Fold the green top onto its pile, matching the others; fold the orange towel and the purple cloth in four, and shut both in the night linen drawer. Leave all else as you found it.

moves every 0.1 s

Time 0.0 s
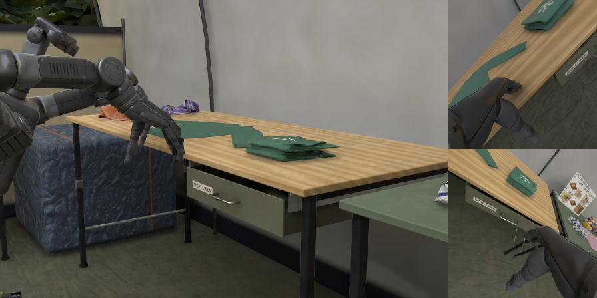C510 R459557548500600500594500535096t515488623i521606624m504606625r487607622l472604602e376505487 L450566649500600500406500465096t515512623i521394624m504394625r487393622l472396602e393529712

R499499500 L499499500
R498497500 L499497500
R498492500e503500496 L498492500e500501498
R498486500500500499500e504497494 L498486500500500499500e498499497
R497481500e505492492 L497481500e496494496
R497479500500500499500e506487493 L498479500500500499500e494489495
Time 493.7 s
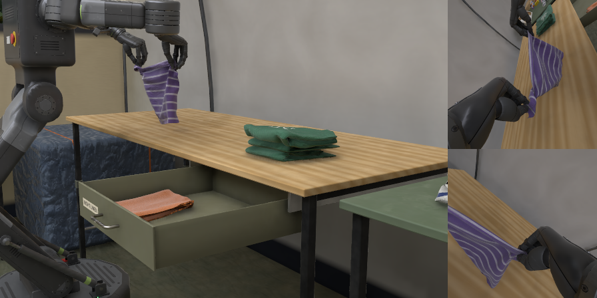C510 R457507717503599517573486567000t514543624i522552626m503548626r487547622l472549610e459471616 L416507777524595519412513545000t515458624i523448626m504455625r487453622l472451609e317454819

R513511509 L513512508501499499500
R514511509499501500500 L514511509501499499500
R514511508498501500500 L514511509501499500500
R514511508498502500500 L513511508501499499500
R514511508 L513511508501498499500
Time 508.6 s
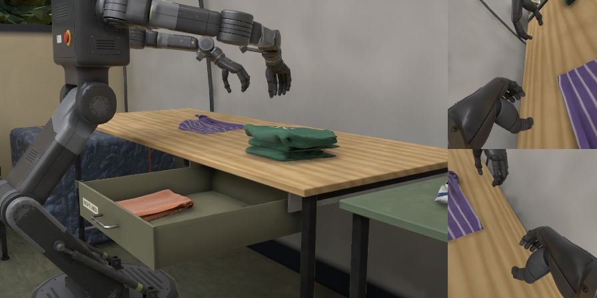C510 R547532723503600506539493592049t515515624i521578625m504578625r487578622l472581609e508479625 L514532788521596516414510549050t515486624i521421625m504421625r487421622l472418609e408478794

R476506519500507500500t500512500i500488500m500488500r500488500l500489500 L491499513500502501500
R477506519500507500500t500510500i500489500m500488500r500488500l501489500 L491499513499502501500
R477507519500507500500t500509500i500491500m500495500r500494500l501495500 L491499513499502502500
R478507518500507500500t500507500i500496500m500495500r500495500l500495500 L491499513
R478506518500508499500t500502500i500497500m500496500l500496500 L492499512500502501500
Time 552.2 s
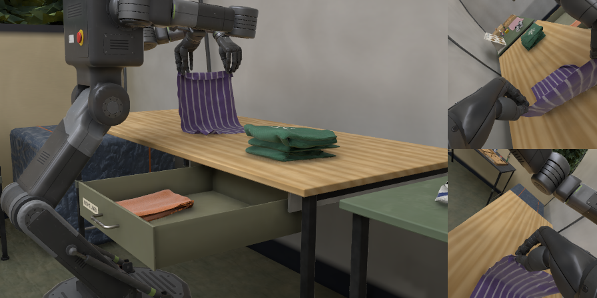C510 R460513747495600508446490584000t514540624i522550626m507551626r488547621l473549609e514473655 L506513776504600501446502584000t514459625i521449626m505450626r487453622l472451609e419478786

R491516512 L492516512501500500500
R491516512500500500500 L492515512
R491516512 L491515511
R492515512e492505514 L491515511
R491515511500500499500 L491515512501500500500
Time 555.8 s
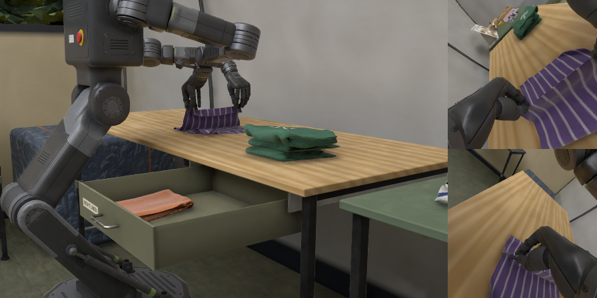C510 R469547734500600499446500584000t514541624i522550626m507551626r488547621l473549609e515487645 L514547763504600502446500584000t514459625i521449626m505450626r487453622l472451609e426494777

R502501496498500498500 L502501496498500499500
R504504494496500497500 L504504494495500498500
R505506493495500496500e501493504 L504506492494500497500
R505506492494500496500 L504505492494500496500
R505505492494500496500 L504505492494500496500
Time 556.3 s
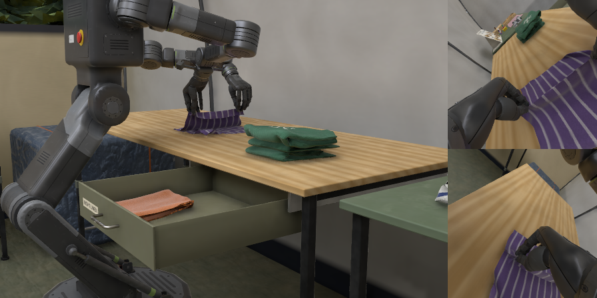C510 R471550731505600493446509584000t513541624i522550626m507552626r488547621l473549609e515485646 L516550760508600495446509584000t514459625i521449626m505450626r487453622l472451609e427497774

R505506493495500497500 L505505492494500496500
R506506493495500496500 L505506492495500496500
R506506492494500496500 L505506492495500497500
R505505492494500496500 L504506493494500497500
R505505492494500496500 L504505492494500496500
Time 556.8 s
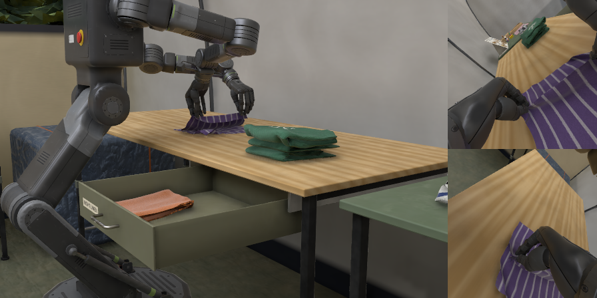C510 R475553727511598482447521582000t513541624i522550626m508552626r488547621l473549609e515484648 L520553756514598484447520582000t514459625i521449626m505451626r487453622l472451609e428500771

R505505492494500496500 L505505491494500496500
R506504491494500496500 L506504490493500496500
R506504490493500495500 L506503489493500495500
R507504489493500495500 L506504489493500495500
R506504490493500495500 L506504490493500495500
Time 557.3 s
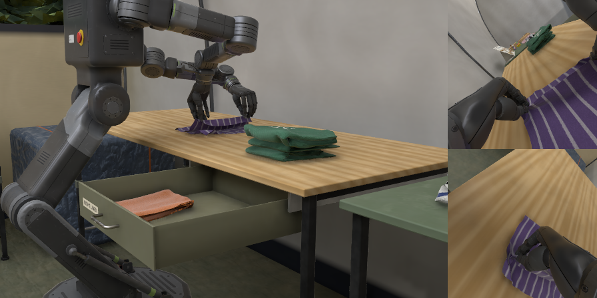C510 R478556722519594471449534579000t513541624i522550626m508552626r488547621l473549609e515482650 L523556751521594473449534579000t514459625i521450626m505451626r487453622l472451609e431504766

R506504490493500496500 L506504490493500495500
R506504490493500495500 L506504489493500495500
R505504490493500495500 L505504490493500496500
R503505494 L503505494
R500507499 L499507498499500499500
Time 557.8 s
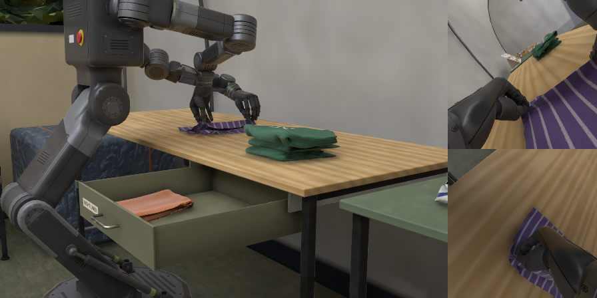C510 R482558718526588461452547574000t513542624i522550626m508552626r488547621l473549609e514481652 L526559747527589462452546575000t514459625i521450626m505451626r487453622l472451609e436505760

R498509501 L498507501
R497509502 L498507501
R498507501503500502500e500504498 L498505501503500502500
R499505501506500504500 L498505501507500504500
R499504501508500505500 L497504502508500505500
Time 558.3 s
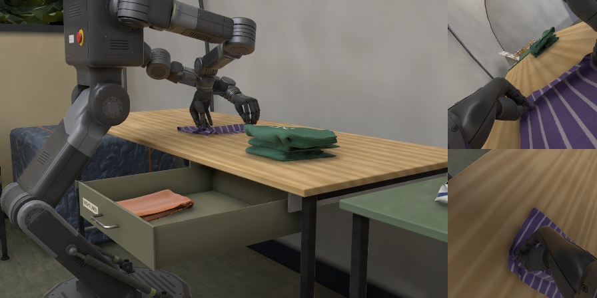C510 R481563719523590464451543576000t513542624i522550625m508552626r488547621l473549609e514484652 L526563748525591466451542576000t514459625i521450626m505451626r487453622l472451609e437505758

R498503501509500505500 L498503501508500505500
R498502500 L498502501
R499500500
hold
hold
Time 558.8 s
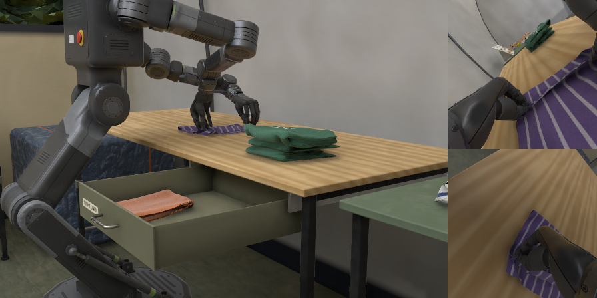C510 R481564720519594471449534579000t513542624i522550625m508552626r488547621l473549609e515486648 L525564748521594473449534579000t514459625i521449626m505451626r487453622l472451609e436505759

hold
hold
R500499498502500501500t507536479i497479489m497487493r500502501l499503500 L500499497502500501500t506460477i498520490m500510494r500498500l499497501
R501499497503500502500t504514492i499497497m497501497r499509501l497511502 L501499496503500502500t503484491i499502497m499495498r500492500l498488502
R501500496503500503500t503485500i500519501m499519499r499525501l498523501 L501498496504500502500t501514500i500483501m500478501r498472502l499476501
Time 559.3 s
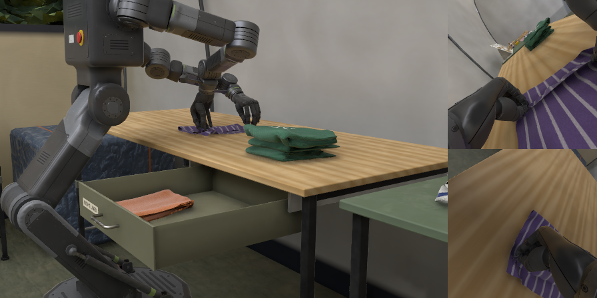C510 R481564719517595474449531580000t511543622i522551625m503555625r487553622l471556611e515486646 L525564748519595475449531580000t513458624i521446625m503446625r487447622l471443611e436505759

R501500496503500503500t504474502i500524501m500523500r499529501l500523500 L501498496504500502500t501526500i500476500m500476501r499471501l501476499
R501499496504500502500t504469502i499522499m501520500r501519499 L501499496504500502500t502529501i500476499m501483499r501481499l501486499
R501499496504501502500t501484501i499516499l501509499 L501499496503500502500t500515500i500488499m501491499l501492499e503495501
R502500496503501502500t500496500i499511499m501505500l501505499 L501500496503500502500t500508500l501496499
R501500497503500502500i500508500 L501500497504500502500t501505500
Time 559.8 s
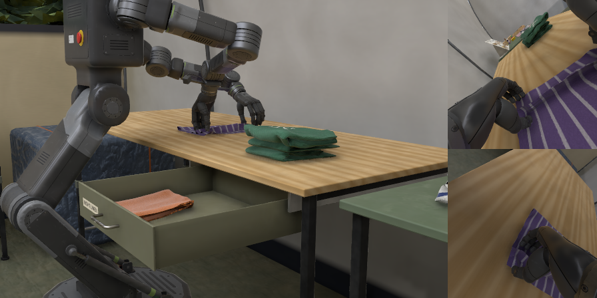C510 R482564718513597480448524582047t515516624i520577624m504578625r488577622l472578609e516488640 L527564746516597481448524582045t515483624i521422625m504423625r488422622l472421609e437503760

R501500497503500502500 L501500497504500502500i500501500
R501501496504500502500i500504501 L500500497503500502500t500504500
R501501496503500502500 L500500497503500502500
R501500496503500502500i500501501 L501500496503500502500
R501501496503500502500m500499500 L501500496503500502500t501502501
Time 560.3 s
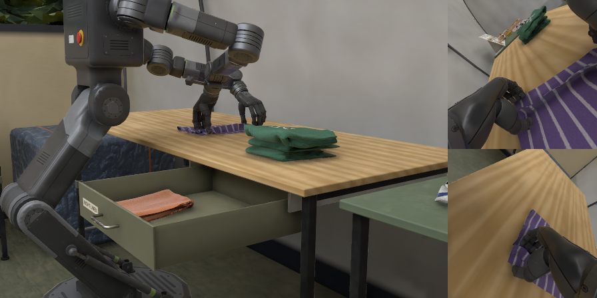C510 R482564716509599486447517583049t515516624i520581625m504578625r488577622l472579609e517489635 L527565745512599487447517583048t515486624i521423625m504423625r488422622l473421609e438502759

R502501496503500502500i501499500 L501499496504500502500t501500501
R501501496503500502500i501497500m500499500 L501499496504500502500
R501500496503500502500m500499500 L502499496503500501500t501498500
R501500496503500502500i500497500 L501499496503500501500
R501500497503500502500i500497500 L501499497503500502500t500498500
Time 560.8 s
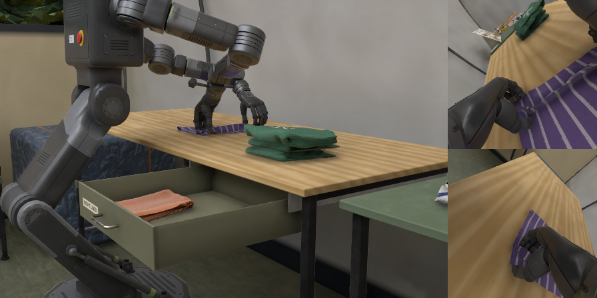C510 R483565715505600491447510584047t515516624i521578625m504577625r488577622l472579609e517490630 L528565743508599494446510584047t516485624i521423625m504423625r488422622l473421609e440501758

R501499498 L500499498t500498500
R500499499
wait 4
R498499500
hold
L498499500
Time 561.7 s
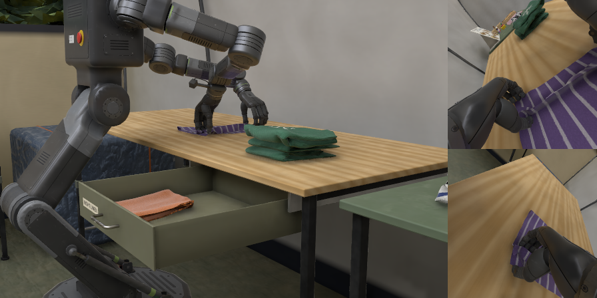C510 R483565715504600493447509584046t515516624i521577625m504577625r488577622l472579609e517491629 L528565743507600495446508584046t516484625i521423625m504423625r488422622l473421609e441500758

hold
hold
hold
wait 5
R500493500501500500500 L499492499
R500486499 L500485498501500500500
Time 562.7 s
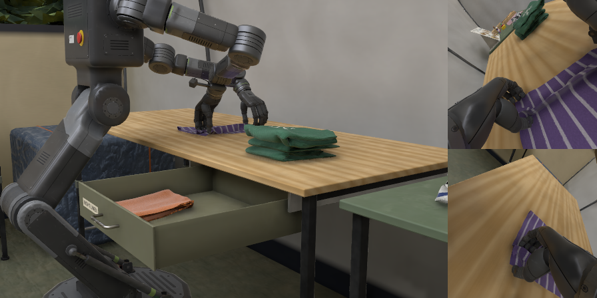C510 R483564715504600493447508584046t515516624i521577625m504577625r488577622l472579609e517491628 L528563743507600495446508584045t516484625i521423625m504423625r488422622l473421609e440500758

R500482498e504488497 L500481498
R500482498501500500500 L500482498501500500500
R500482499 L500482499
R500482499 L499482498
R499481499501499501500 L498481499501500501500
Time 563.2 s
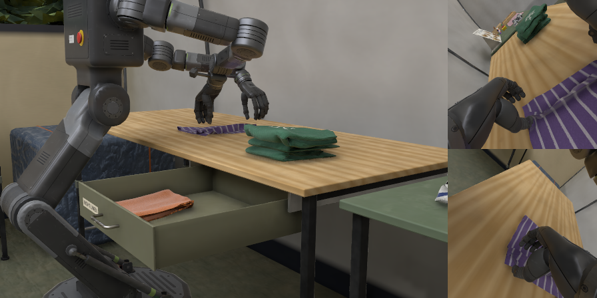C510 R484556714504600494446507584046t515516624i521577625m504577625r488577622l472579609e519485626 L529555742507600496446507584045t516484625i521423625m504423625r488422622l473421609e439497762

R497480499502500502500 L497479500
R496480499503500502500 L496478500
R496479499503500501500 L495479500
R496479500503500501500 L495479500501500500500e497489510
R496480500502500502500 L496480500
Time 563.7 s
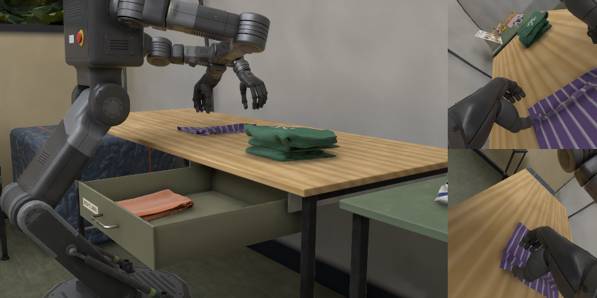C510 R482544714501600500446501584046t515516624i521577625m504577625r488577622l472579609e520482623 L527544743506600498446505584045t516484625i521423625m504423625r488422622l473421609e437493767

R497487500 L497487500
L498495499
R499499500500500500500
hold
hold
R497503504t500505500i500495500m500495500r500494500l500494500 L496503503t499494500i500505500m500506500r500506500l500506500
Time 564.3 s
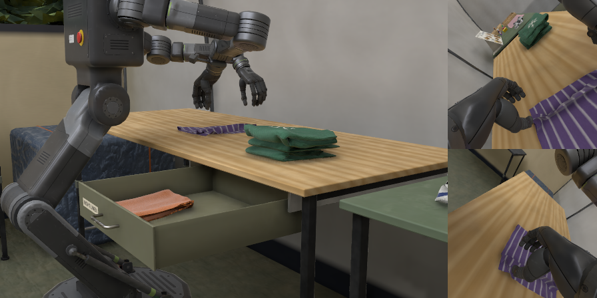C510 R482542714500600500446500584045t515517624i521576625m504577625r488577622l472579609e520481622 L527542743506600498446505584045t516483625i521423625m504423625r488423622l473421609e437492768

R495508508t500511500i500489500m500489500r500489500l500489500 L493507506500500501500t499489500i500511500m500511500r500511500l500512500
R494510511t500512500i500488500m500488500r500488500l500488500 L492509509t500488500i500511500m500512500r500512500l500513500
R495509511t500511500i500489500m500489500r500489500 L492509509t500489500i500511500m500511500r500511500l500507500
R496508511500500499500t500503500i500495500m500495500r500495500l501494500 L492509508500500501500t501491498i500504499m500503499r500506500l500504500
R495509510t500503500i500497500m500496500r500497500 L492509508t500499500i500501500m500502500r500502500
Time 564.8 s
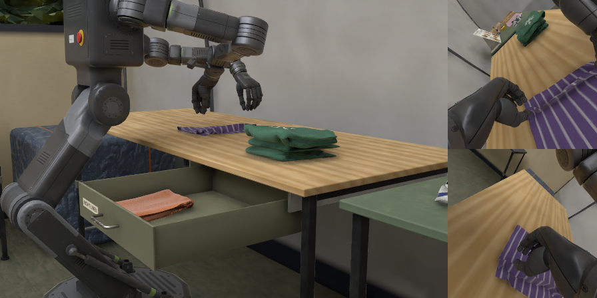C510 R480547720500600500446501584017t515530624i521562625m504562625r488562622l473564609e519484628 L523547747504600498446504584014t515467624i521438625m504437625r488438622l473435609e434494770

R495509511i500498500m500499500l500498500 L492509509t500499500i500501500m500501500r500501500l500503500
R495510511t501511497i499493498m500497499 L492510509t501485495i500509498m500506498l500502500
R495509511t500502500i500499500m500499500e498502513 L492509508500500501500t500499500i500501500m500502500
R495509510499500500500t500508498i500496499m500497500e497503515 L492509508t500498500i500501500m500501500
R496508510t499497501i500503501m500501501e497503514 L492509508t501490496i500504498m500503499
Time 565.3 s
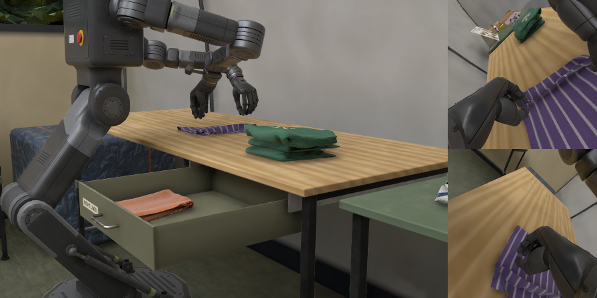C510 R478552725501600499446501584007t516536623i521558625m504559625r488561622l472563609e518486635 L520552751503600498446504584007t515463623i521440625m504441625r488439622l473437609e431496771

R495509510m500501500e496507512 L493509508t500501500i500499500m499500500
R496510508 L494510505t499507502i500498501m500498501
R498512505 L495512503
R499513503 L496513502501500501500i500499501
R499513503 L497512502
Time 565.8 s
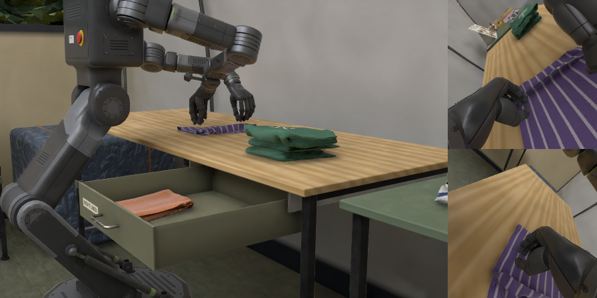C510 R476559729500600499446501584012t515534624i521560625m504560625r488561622l472563609e516490639 L517559754503600498446503584011t515466624i521440625m504440625r488439622l473437609e430499771

R499513503 L497512501
R499512503500500499500 L497512501
R499507501 L498507501
hold
hold
hold
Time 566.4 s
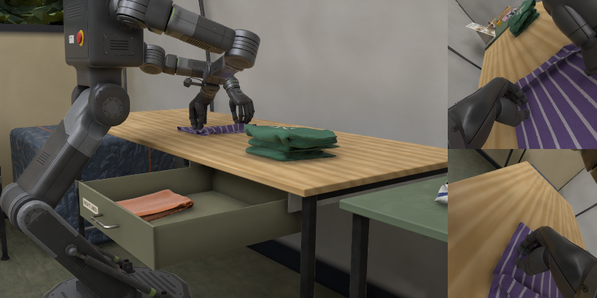C510 R476563730501600498446502584012t515534624i521560625m504560625r488561622l472563609e514493641 L516563755503600498446503584012t515466624i521440625m504440625r488439622l473437609e430501770

hold
hold
hold
L500498499
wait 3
R500499499 L499500499
R500500499
L499501499
R499501500
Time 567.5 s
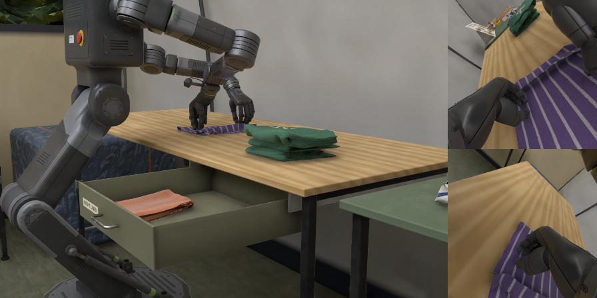C510 R476564730501600498446502584012t515534624i521560625m504560625r488561622l472563609e514493641 L516564755503600499446503584012t515466624i521440625m504440625r488439622l473437609e430501770

R499501500 L500501499
R499501499
R499501499 L499501499
R500501499
R500501500 L499501500
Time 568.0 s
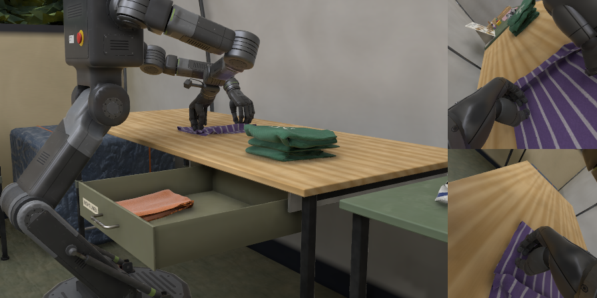C510 R476565730501600498446502584012t515534624i521560625m504560625r488561622l472563609e514494641 L516565755503600498446503584012t515466624i521440625m504440625r488439622l473437609e430501769

R499501500
R499501499 L500501499
R500501499
R500501499 L499501499
hold
